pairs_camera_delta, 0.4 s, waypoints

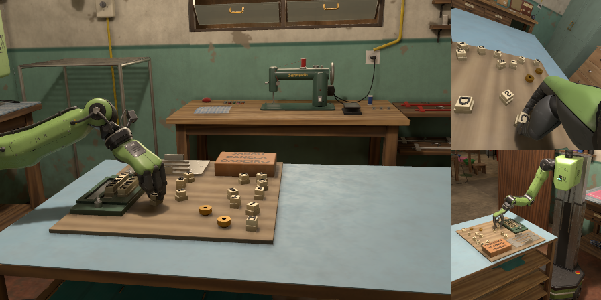R -164 102 1017, 15 90 41, 78 15 -61, 7, tips 14 30 125, 15 62 126, 7 44 71, -10 41 63. Base. Camera 407, -3 -96 -27

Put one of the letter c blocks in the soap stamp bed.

position x=-1 y=+1 z=-1 rotation rx=+5.0 ry=+7.3 rz=-2.4 grip=-7 thumb thumb_x=+3 thumb_y=+4 thumb_z=-1 index index_x=+0 index_y=-4 index_z=-1 middle middle_x=+0 middle_y=+0 middle_z=+0 ring ring_x=+0 ring_y=+0 ring_z=+0 | base forward=+0 left=+0 turn_left=+0.0
